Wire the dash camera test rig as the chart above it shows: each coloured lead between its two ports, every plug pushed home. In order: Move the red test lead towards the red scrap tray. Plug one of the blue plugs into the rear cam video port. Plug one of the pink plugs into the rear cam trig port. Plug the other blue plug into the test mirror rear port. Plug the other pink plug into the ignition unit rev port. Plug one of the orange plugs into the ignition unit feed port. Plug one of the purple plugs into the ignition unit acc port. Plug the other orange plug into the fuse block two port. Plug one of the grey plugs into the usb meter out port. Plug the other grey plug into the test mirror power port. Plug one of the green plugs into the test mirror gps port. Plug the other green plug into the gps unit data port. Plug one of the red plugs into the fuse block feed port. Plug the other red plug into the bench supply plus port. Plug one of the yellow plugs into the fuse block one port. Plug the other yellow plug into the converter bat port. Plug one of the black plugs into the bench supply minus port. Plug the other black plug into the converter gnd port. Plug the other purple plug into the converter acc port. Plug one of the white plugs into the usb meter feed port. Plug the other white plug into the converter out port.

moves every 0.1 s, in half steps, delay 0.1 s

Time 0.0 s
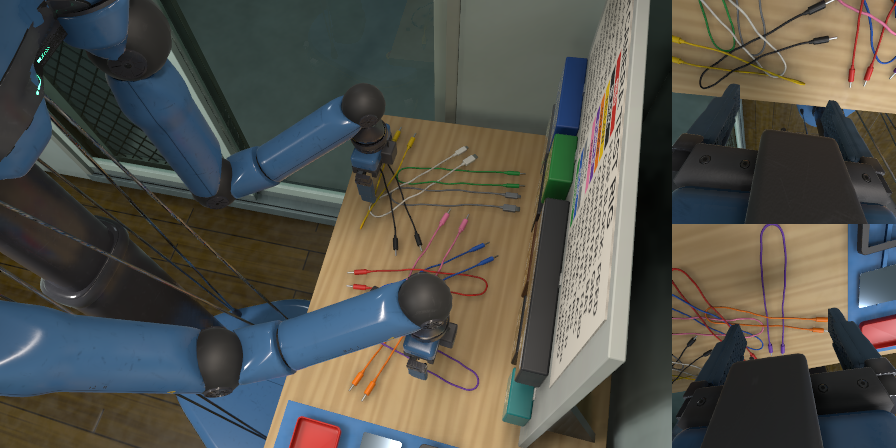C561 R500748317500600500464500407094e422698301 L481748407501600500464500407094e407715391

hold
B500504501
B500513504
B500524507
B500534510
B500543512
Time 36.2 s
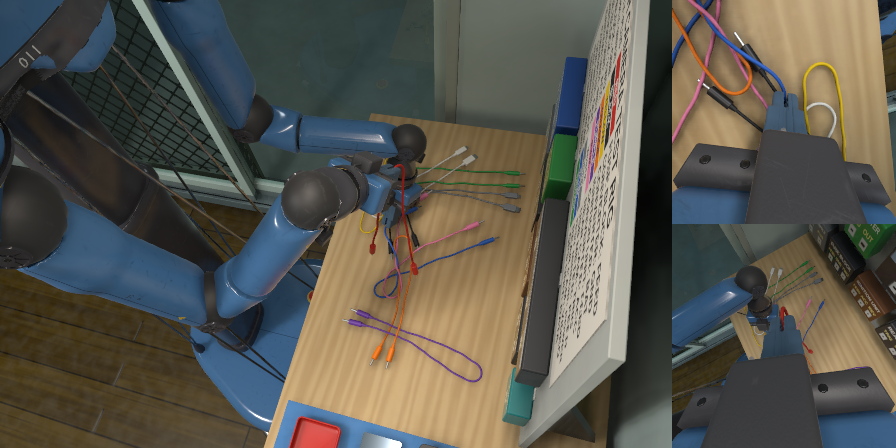C561 R491694373542570558581499441003e413711330 L484786400476594475428500569003e421715428

hold
hold
R489500505504496498500 L509492500500498500500
R476502510509488495500 L520482499500494500500
R463504512514482493500 L534474496502492499500
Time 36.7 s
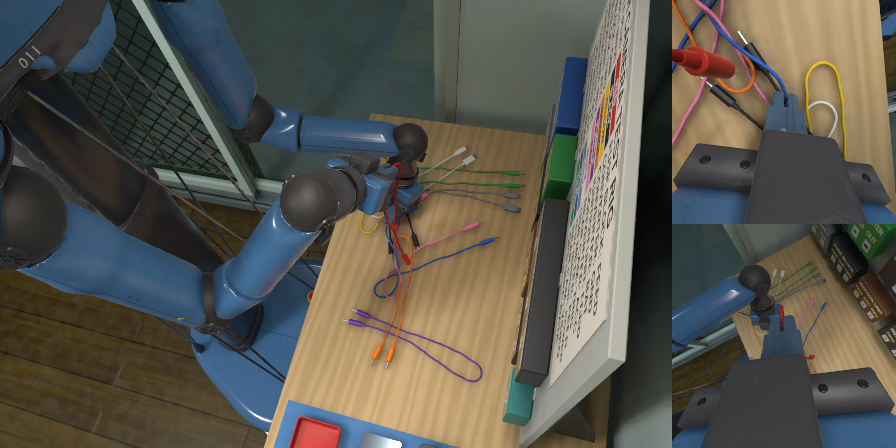C561 R489694375541568561583500445003e410712329 L486784400477594474426500568003e422715428

R454506515516478492500 L544470493502490499500
R448508518516480492500 L554476488500484500500
R448510518512482494500 L557488484500482500500
R450514521505484497500 L554502483500482500500
R453520522498488501500 L550514483500484500500
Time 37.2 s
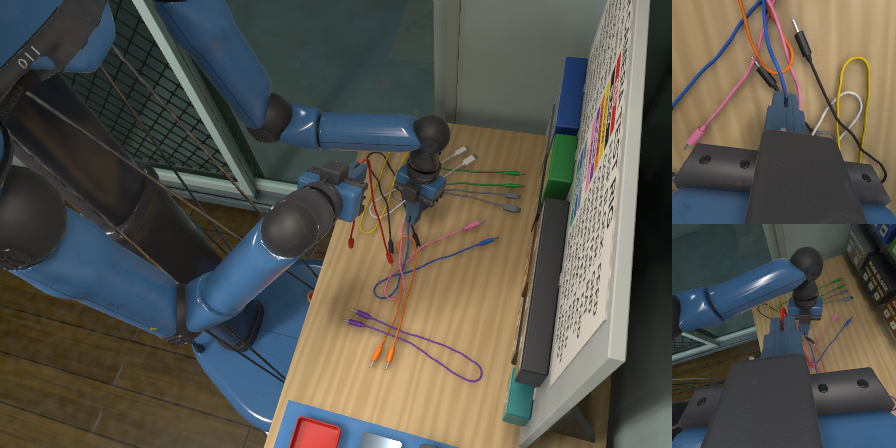C561 R475697379532557575592500460003e396715326 L500780397480594472418500557003e434714426

R457524522493494504500 L538522487
R463524519489498505500 L524524490499496498500
R468524516486500507500 L512522494
R473520514485502506500 L507514496
R480514510488502504500 L504506500
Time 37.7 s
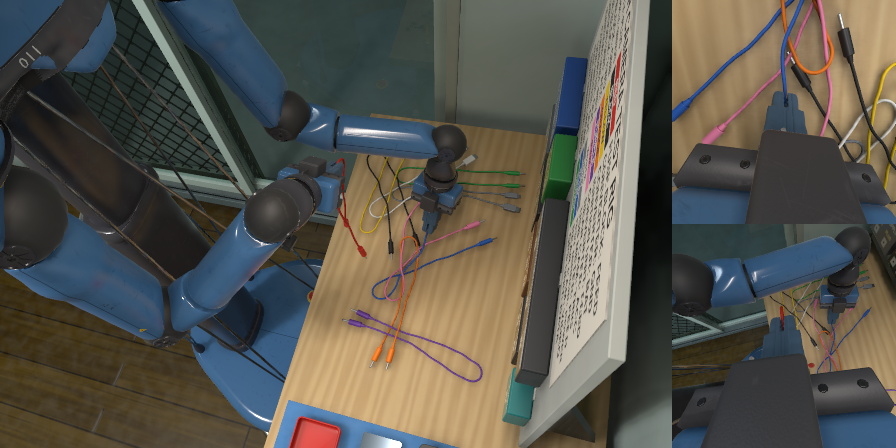C561 R466703385528567569593500462003e390715326 L507786394482594471415500553003e441712424

R488510508493502504500
hold
R498502501498500501500
hold
hold
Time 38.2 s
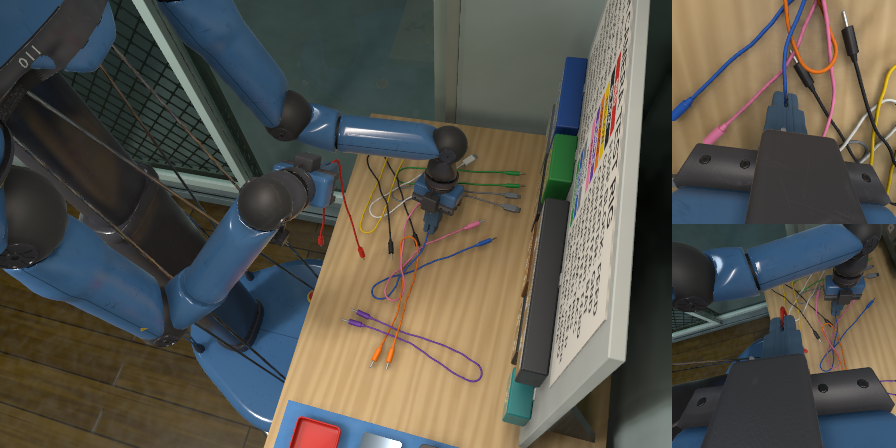C561 R464705386527570566592500461003e390715326 L507786394482594471415500553003e441712424

hold
hold
hold
hold
hold
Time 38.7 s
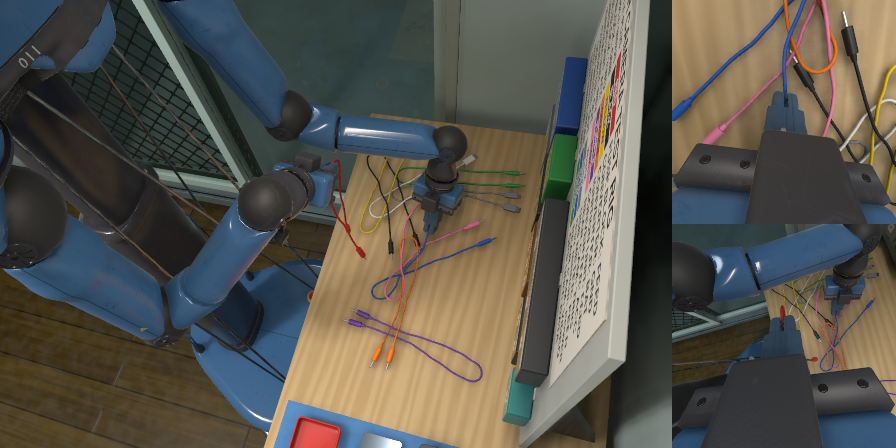C561 R464705386527570566592500461003e390715326 L507786394482594471415500553003e441712424

hold
hold
hold
hold
hold
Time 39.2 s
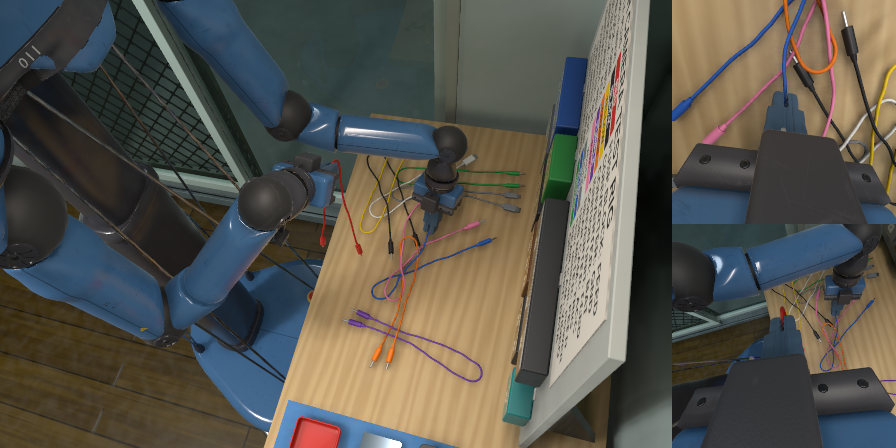C561 R464705386527570566592500461003e390715326 L507786394482594471415500553003e441712424

hold
hold
hold
hold
hold
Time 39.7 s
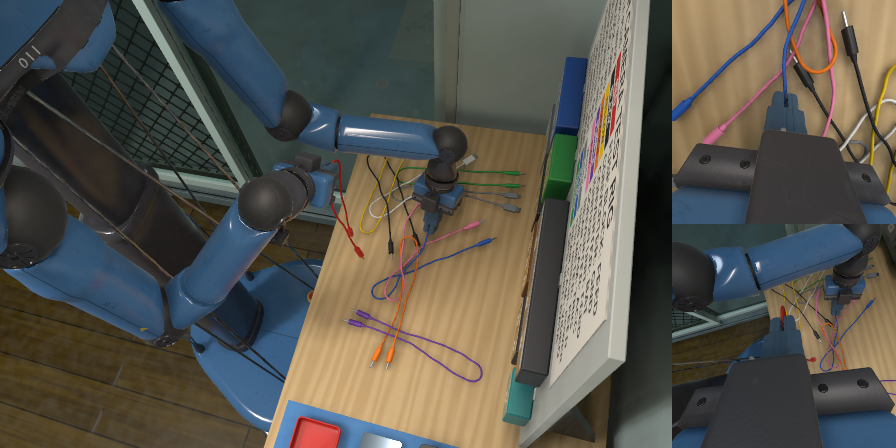C561 R464705386527570566592500461003e390715326 L507786394482594471415500553003e441712424

hold
hold
hold
hold
hold
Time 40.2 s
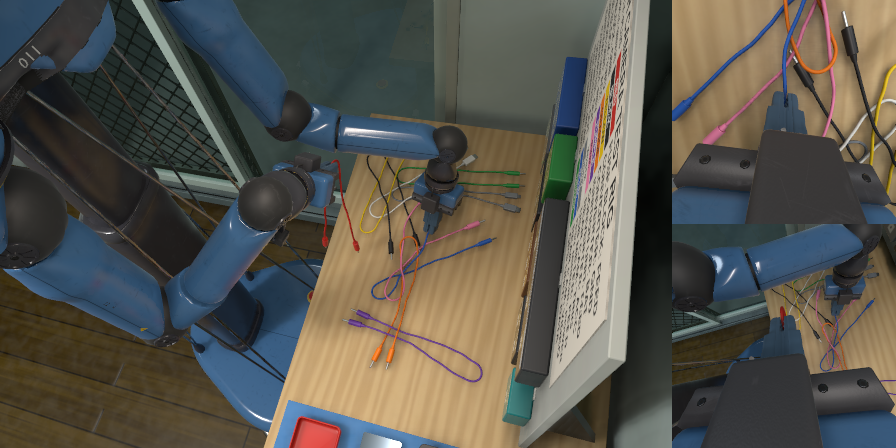C561 R464705386527570566592500461003e390715326 L507786394482594471415500553003e441712424

hold
hold
hold
hold
hold
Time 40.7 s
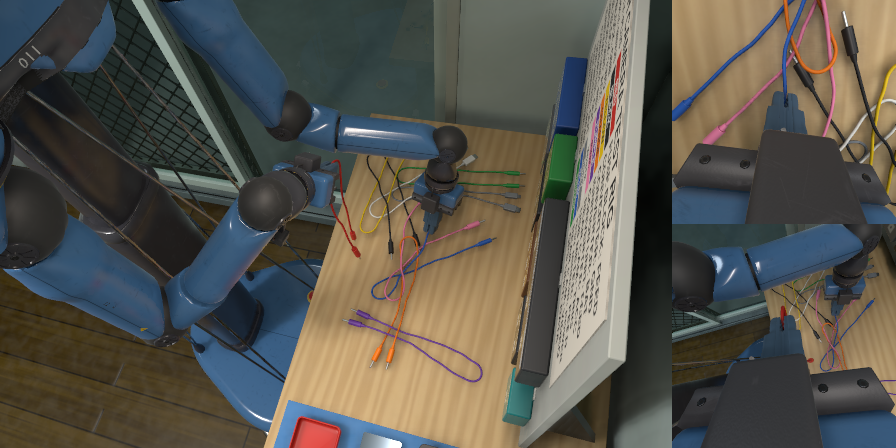C561 R464705386527570566592500461003e390715326 L507786394482594471415500553003e441712424

hold
hold
hold
hold
R498516492490506503500 L500498500500500500523
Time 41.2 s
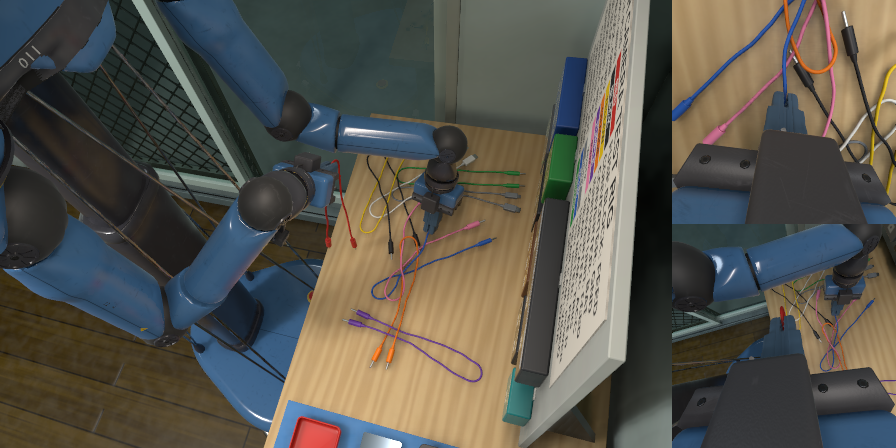C561 R464705386527570566592500461003e390715326 L507786394482594471415500553003e441712424

R497534481481510507500 L500494500
R494552471475514513500
R490564463470516516500 L499496498
R489566456472514515500 L499484498
R487566453475512513500 L500468500
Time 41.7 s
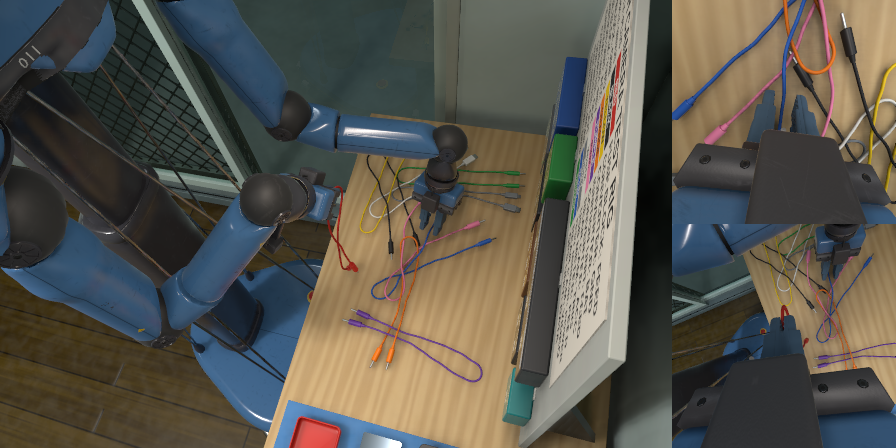C561 R462719377525585545587500450003e387715325 L507784394482594471415500553026e441712424

R486564451479512511500 L500454500
R485562449480510510500 L500444500
R485560449485508510500 L500444500
R485560449488508508500 L500454500
R486558451489510505500 L500468500
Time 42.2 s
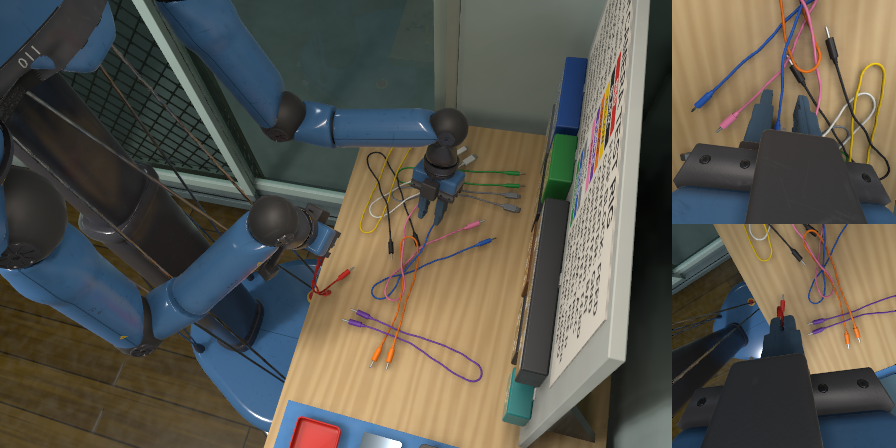C561 R458737363520594529582500443003e378715322 L507770394483594471415501553026e439713425

R485558449491510505500 L500478500
R485558449495508503500 L500488500
R486558451496508502500
R486556451498508501500
R488556450500508500500
